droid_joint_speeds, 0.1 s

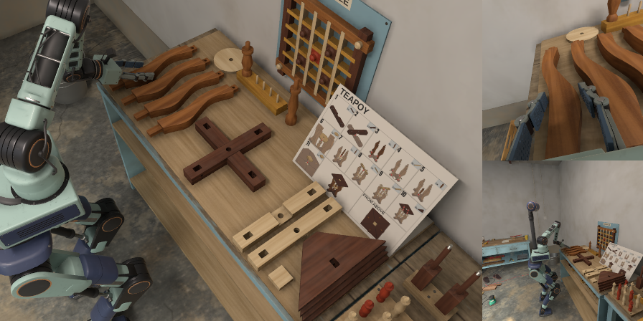R joints -41 58 25 111 56 -69 154, 472 415 52, 86 12 -50, 14 -99 1, 64. Torso joints 287. Base. Camera 139 -860 1247, 30 51 -81, 87 -49 1

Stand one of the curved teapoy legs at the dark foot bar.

[-0.02, 0.13, -0.04, -0.07, -0.06, -0.02, 0.05, 0.54, 0.000, 0.000, 0.000, 0.00]
